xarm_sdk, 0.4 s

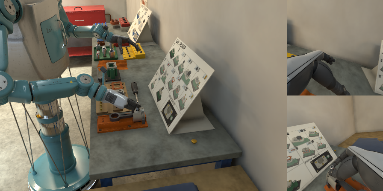R 531 -295 90, 66 50 -56, 60 -80 0, 1, tips 15 36 123, 16 59 125, 7 45 63. L 460 245 132, 52 -63 -57, -77 -64 0, 96, tips 15 12 123, 21 -106 124, 4 -106 125. Base. Camera 590 -1082 588, -3 86 -50, 100 3 -1
right.set_servo_cartesian([530.8, -295.2, 89.8, -179.9, -55.6, 37.0])
right.set_gripper_position(11)
right.move_thumb(14.5, 35.8, 123.5)
right.move_index(15.6, 59.4, 125.3)
right.move_middle(6.9, 44.8, 63.1)
left.set_servo_cartesian([460.3, 244.7, 132.4, 179.9, -55.1, -50.1])
left.set_gripper_position(850)
left.move_thumb(15.2, 12.0, 123.1)
left.move_index(21.2, -105.6, 124.2)
left.move_middle(4.1, -106.2, 125.3)
base.move(0.0, 0.0, 0.0)

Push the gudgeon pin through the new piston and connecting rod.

right.set_servo_cartesian([532.1, -297.6, 81.3, -179.9, -55.6, 37.0])
right.set_gripper_position(0)
right.move_thumb(15.1, 44.6, 120.6)
right.move_index(16.7, 51.5, 121.8)
right.move_middle(6.8, 44.9, 63.1)
left.set_servo_cartesian([460.3, 244.7, 132.3, 179.9, -55.1, -50.2])
left.move_thumb(15.1, 11.9, 123.1)
base.move(0.0, -0.2, 0.0)
